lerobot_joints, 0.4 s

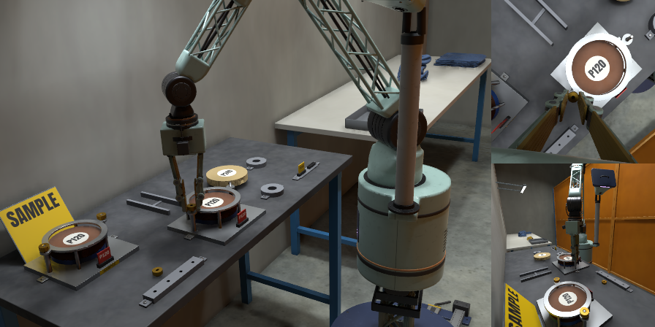R joints -38 29 114 0 37 -76, 563 414 959, 0 0 -100, -92 -39 0, 27. Torso joints 66. Base. Camera -128 1652 1619, 36 -86 -36, -93 -36 -6
{"j1.pos": -37.7, "j2.pos": 28.7, "j3.pos": 113.7, "j4.pos": 0.2, "j5.pos": 37.4, "j6.pos": -75.6, "grip.pos": 15, "t1.pos": 66.3, "forward.pos": 0.0, "left.pos": 0.0, "turn_left.pos": 0.0}

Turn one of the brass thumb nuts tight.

{"j1.pos": -37.7, "j2.pos": 28.8, "j3.pos": 113.6, "j4.pos": 0.2, "j5.pos": 37.9, "j6.pos": -36.5, "grip.pos": 7, "t1.pos": 66.3, "forward.pos": 0.0, "left.pos": 0.0, "turn_left.pos": 0.0}
